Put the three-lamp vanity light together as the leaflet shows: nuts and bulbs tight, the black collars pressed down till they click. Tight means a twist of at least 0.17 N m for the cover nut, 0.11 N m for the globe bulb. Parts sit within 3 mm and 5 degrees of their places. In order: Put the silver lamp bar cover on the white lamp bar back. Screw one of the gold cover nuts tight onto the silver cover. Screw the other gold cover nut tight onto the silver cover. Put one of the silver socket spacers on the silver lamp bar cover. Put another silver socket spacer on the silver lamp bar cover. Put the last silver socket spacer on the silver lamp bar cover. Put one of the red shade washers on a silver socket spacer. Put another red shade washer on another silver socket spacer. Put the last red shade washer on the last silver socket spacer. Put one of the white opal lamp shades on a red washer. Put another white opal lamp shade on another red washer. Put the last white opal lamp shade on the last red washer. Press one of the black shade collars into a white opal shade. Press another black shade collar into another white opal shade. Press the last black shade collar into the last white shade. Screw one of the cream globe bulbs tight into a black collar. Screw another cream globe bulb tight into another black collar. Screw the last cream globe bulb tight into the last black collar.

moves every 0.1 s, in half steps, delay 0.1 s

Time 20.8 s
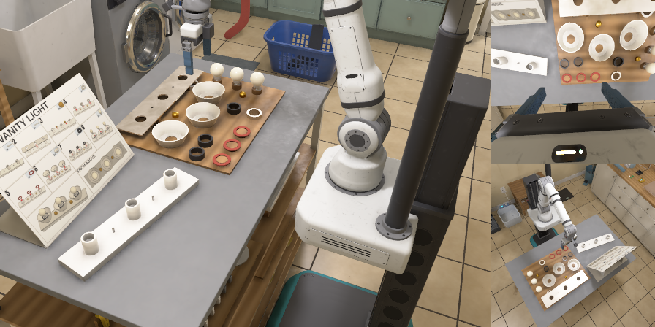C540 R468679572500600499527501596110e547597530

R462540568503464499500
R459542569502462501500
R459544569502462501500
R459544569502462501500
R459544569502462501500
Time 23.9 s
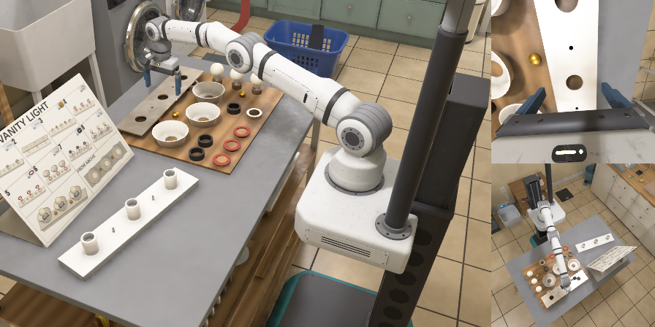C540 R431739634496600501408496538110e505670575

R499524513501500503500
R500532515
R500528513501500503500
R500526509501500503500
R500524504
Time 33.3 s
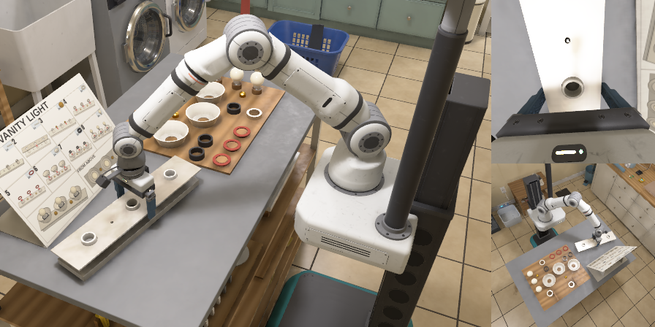C540 R431744492495600503419495558104e504626501

R500508500
R502508501
R502506501
R503506499
R500508500
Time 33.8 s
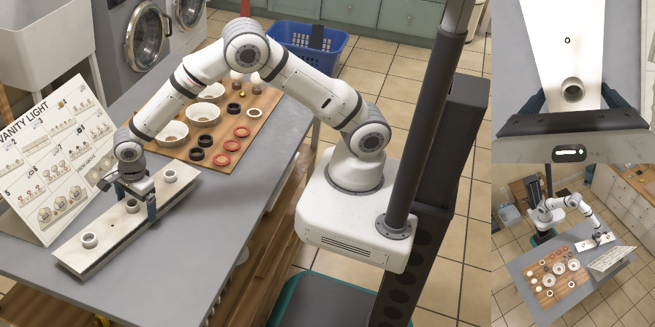C540 R431747492495600503419495558104e502627500

R500508500
R500508500
R501506498
R503508499
R500508500
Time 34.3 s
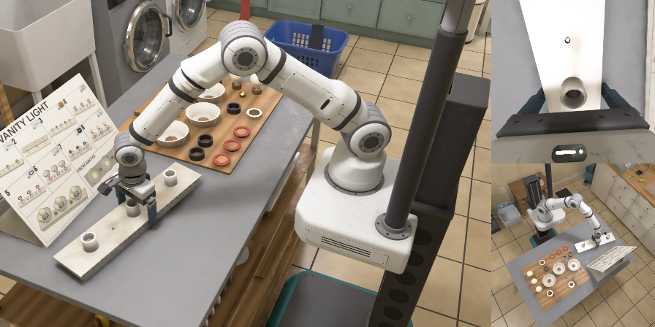C540 R431750491495600503419495558104e501629500

R502508501
hold
hold
hold
R500496500
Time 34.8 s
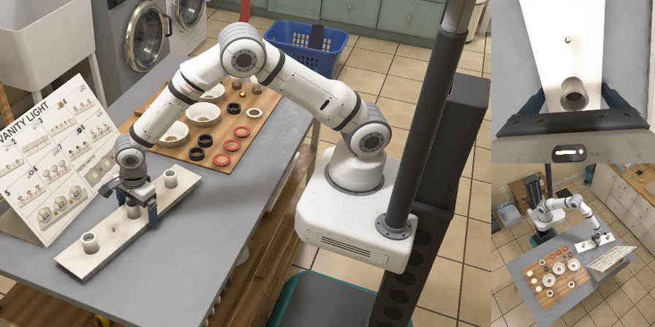C540 R431752491495600503419494558104e501629500

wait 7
R500496500500500500510
R500498500
hold
hold
R502500501
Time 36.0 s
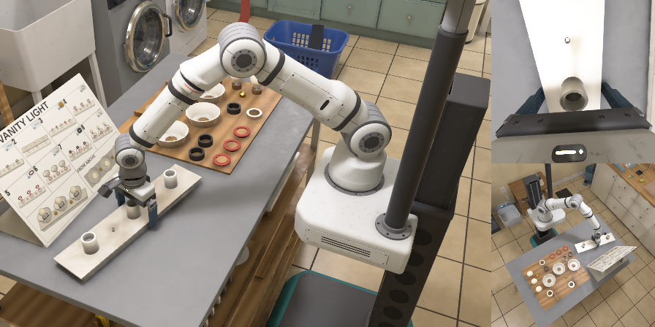C540 R431751491495600503419494558110e501629500

hold
hold
R500498500
R500486500
R500466500
R502438501
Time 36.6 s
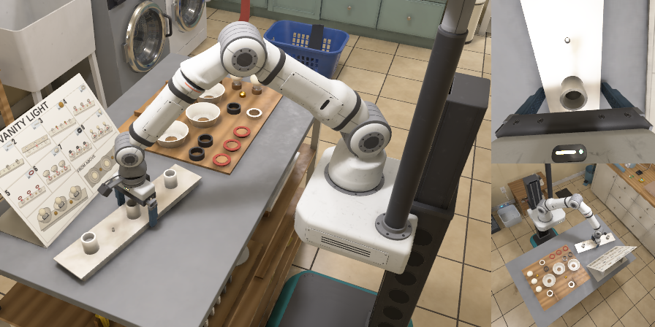C540 R431749492495600503419494558110e502628500

R502416501500498500460
R502412501501494498460
R500424504501490498460
R501444527501484498460
R505460555498478499460
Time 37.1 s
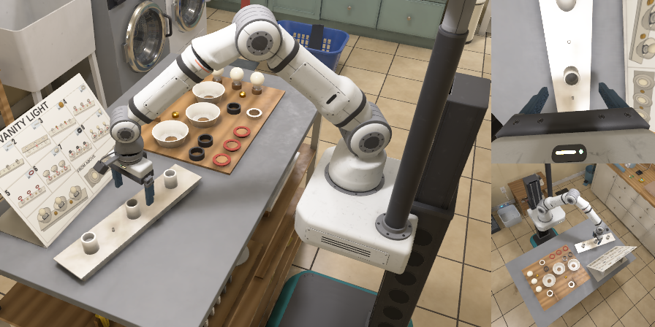C540 R431730493496600503415495552090e510619503

R510476588498474499460
R512486607499472497461
R512496616501472498500
R511498618501472498500
R510500620501472498500
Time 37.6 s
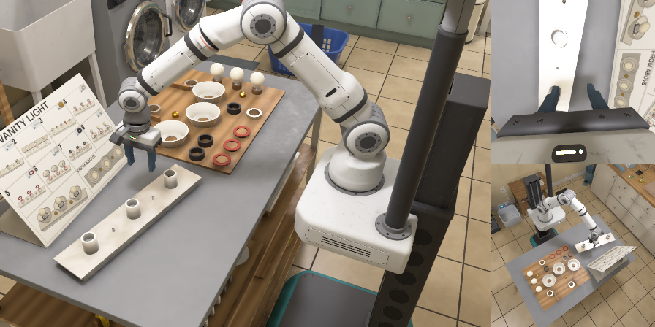C540 R434726520496600501405496530045e513615515

R510500620501472498500
R512500620501472498500
R513500619500472500500
R513500619500472500500
R511500618501472498500
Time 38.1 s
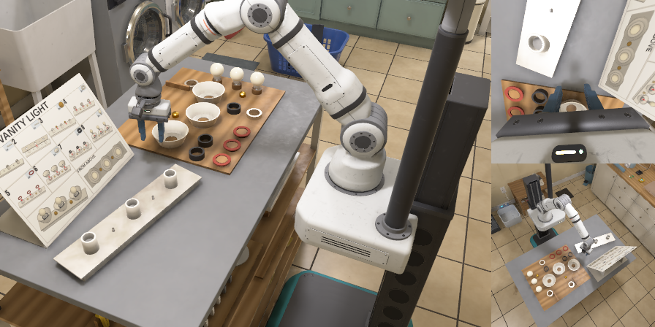C540 R437726550497600500400497506042e514617530

R511498618501472498500
R513500619501472498500
R512500620501472498500
R513500619501472498500
R511500618501472498500
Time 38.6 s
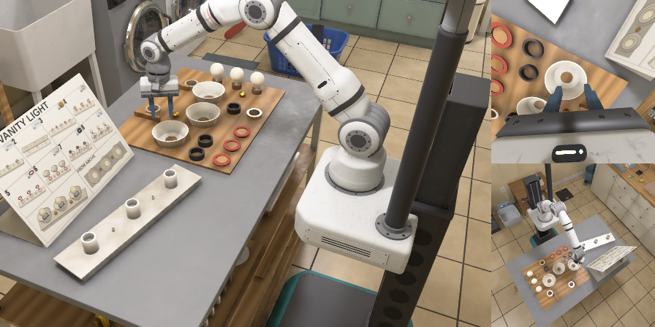C540 R440726583499600499402498478042e513623545

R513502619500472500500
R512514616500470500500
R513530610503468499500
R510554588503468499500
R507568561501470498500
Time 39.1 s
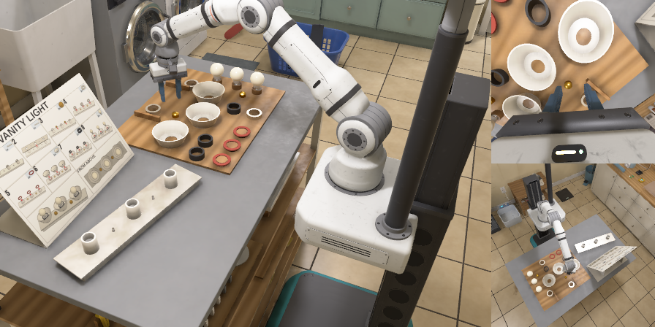C540 R443732608499600499411499455042e512634561

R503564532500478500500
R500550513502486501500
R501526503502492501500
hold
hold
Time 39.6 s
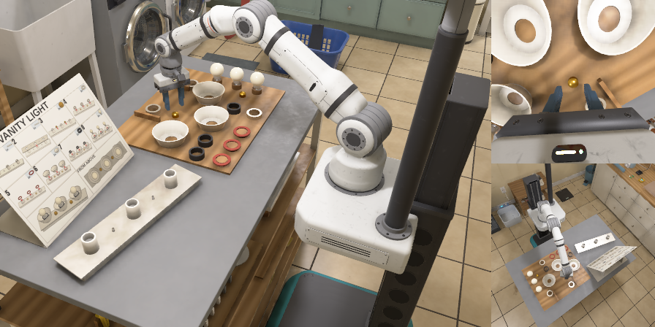C540 R443743613500600499417500444042e510642565

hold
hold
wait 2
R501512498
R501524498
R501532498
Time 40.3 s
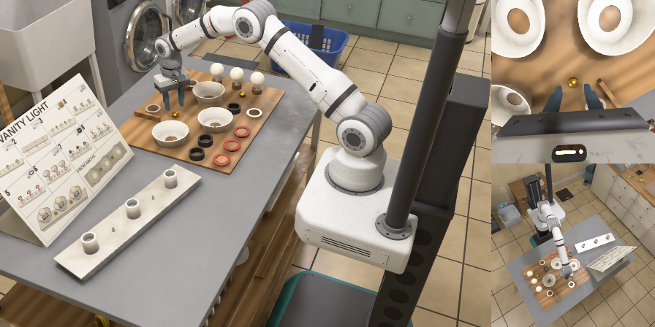C540 R443746613500600500417500444042e509642565

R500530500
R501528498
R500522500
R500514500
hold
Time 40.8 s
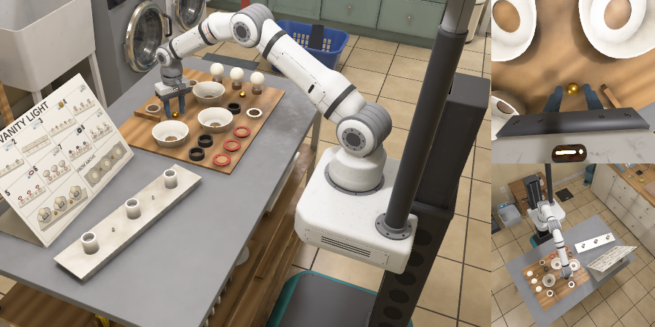C540 R443751612500600500417500444042e508646566

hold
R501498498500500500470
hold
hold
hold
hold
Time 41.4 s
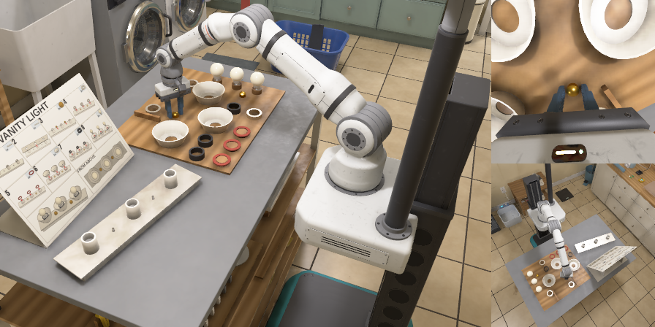C540 R443751612500600500417500444025e508646566

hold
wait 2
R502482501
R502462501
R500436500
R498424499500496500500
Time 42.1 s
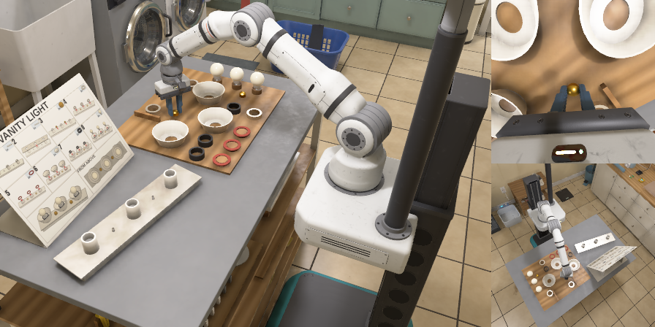C540 R443747612500600500417500444023e509642565

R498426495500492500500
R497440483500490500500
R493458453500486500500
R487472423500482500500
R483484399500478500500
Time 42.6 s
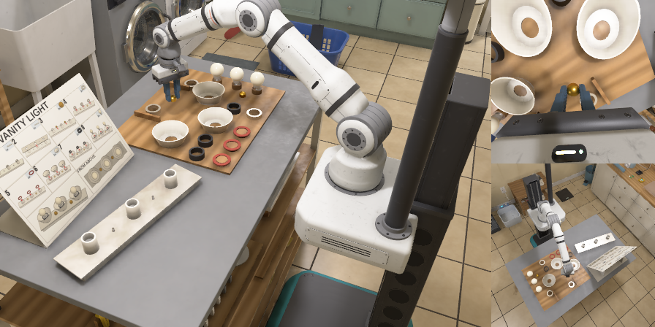C540 R442732606499600500422499437023e512632558

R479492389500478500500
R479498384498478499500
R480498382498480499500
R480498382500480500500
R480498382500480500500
